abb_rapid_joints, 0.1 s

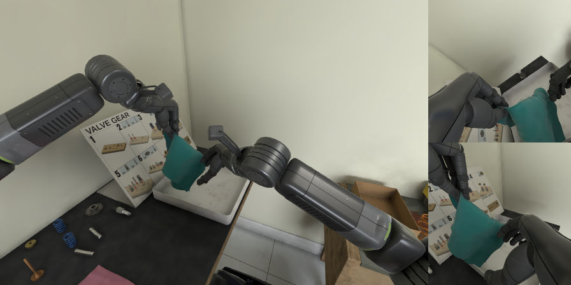R joints 81 15 -61 94 42 -63 83, 589 115 181, 9 67 -74, 99 2 14, 61, tips 15 9 125, 21 85 125, 4 85 125, -13 85 122, -28 87 110. L joints 110 44 -76 85 76 -70 27, 641 211 262, 17 -5 -98, -95 27 -18, 0, tips 16 -42 124, 22 -52 126, 3 -48 125, -13 -47 122, -27 -49 110. Torso joints 194. Base. Head 9 20. Camera 164 15 504, 87 14 -48, 15 -99 -2
T_ROB_R: MoveAbsJ [81.4,14.5,-61.1,94.2,42.4,-63.0,83.1], vmax, fine, tool0;
T_ROB_R: g_MoveTo 60.6;
T_ROB_R: Set_thumb [14.5,9.1,124.6];
T_ROB_R: Set_index [20.9,84.7,125.3];
T_ROB_R: Set_middle [3.8,84.7,125.1];
T_ROB_R: Set_ring [-12.7,85.0,121.7];
T_ROB_R: Set_little [-27.8,86.9,109.6];
T_ROB_L: MoveAbsJ [109.6,44.4,-75.6,85.5,75.7,-70.0,26.6], vmax, fine, tool0;
T_ROB_L: g_MoveTo 0.0;
T_ROB_L: Set_thumb [15.7,-42.4,124.4];
T_ROB_L: Set_index [22.0,-52.1,126.2];
T_ROB_L: Set_middle [3.3,-47.5,125.4];
T_ROB_L: Set_ring [-12.5,-46.8,122.0];
T_ROB_L: Set_little [-27.1,-48.7,109.7];
Set_torso [193.7];
Set_base [0.0,0.0,0.0];
Set_head [8.5,20.1];

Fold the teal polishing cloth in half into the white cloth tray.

T_ROB_R: g_MoveTo 61.4;
T_ROB_R: Set_thumb [14.5,8.8,124.6];
T_ROB_R: Set_index [21.1,85.1,125.8];
T_ROB_R: Set_middle [3.8,85.2,125.2];
T_ROB_R: Set_ring [-12.7,85.2,121.7];
T_ROB_R: Set_little [-27.6,86.0,109.5];
T_ROB_L: Set_thumb [21.7,-87.1,94.8];
T_ROB_L: Set_index [18.0,-23.7,111.1];
T_ROB_L: Set_middle [5.0,-33.6,117.4];
T_ROB_L: Set_ring [-12.5,-47.3,122.0];
T_ROB_L: Set_little [-27.5,-49.1,109.6];
Set_base [0.1,-0.1,0.0];
